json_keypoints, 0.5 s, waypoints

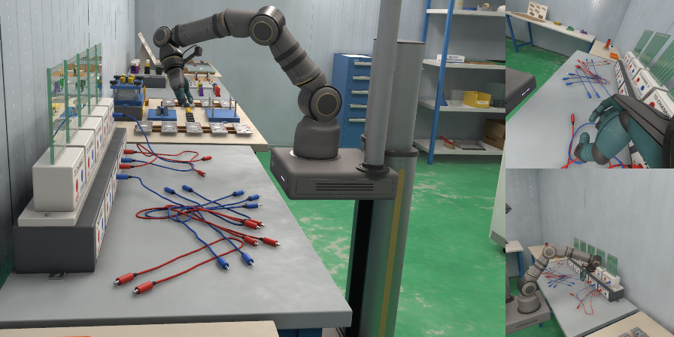R 427 -43 177, -44 -1 -90, 25 96 -14, 13, tips 14 22 90, 14 57 92, 5 37 62. Base. Camera 502 1585 439, -16 -95 -26, -99 15 5
{"arm": {"points": [480.4, -41.0, 284.5, 423.3, -58.2, 179.1, 431.6, -27.0, 174.6], "thumb": [13.9, 21.8, 90.4], "index": [14.3, 57.2, 91.6], "middle": [5.4, 36.8, 62.1]}, "base": [0.0, 0.0, 0.000]}

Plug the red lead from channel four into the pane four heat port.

{"arm": {"points": [442.4, -50.1, 211.5, 395.7, -96.9, 110.1, 379.8, -68.2, 109.4], "thumb": [13.9, 21.7, 90.3], "index": [14.0, 57.9, 91.4], "middle": [5.4, 36.9, 61.6]}, "base": [0.0, -0.1, 0.000]}
